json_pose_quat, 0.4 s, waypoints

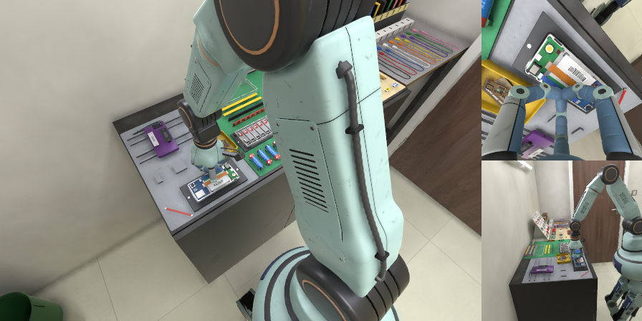R 390 26 37, -1 0 -100, -17 98 0, 0, tips 0 -8 133, 6 4 133, -7 3 133. Camera 29 169 643, 47 -33 -82, -57 -82 0
{"arm": {"position": [0.390, 0.026, 0.037], "rotation": [0.004, 0.087, -0.996, -0.002], "gripper": 0.000, "thumb": [0.000, -0.008, 0.133], "index": [0.006, 0.004, 0.133], "middle": [-0.007, 0.003, 0.133]}}

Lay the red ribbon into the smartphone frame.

{"arm": {"position": [0.387, 0.075, 0.039], "gripper": 0.009, "thumb": [0.000, -0.015, 0.132], "index": [0.012, 0.007, 0.132], "middle": [-0.013, 0.007, 0.132]}}
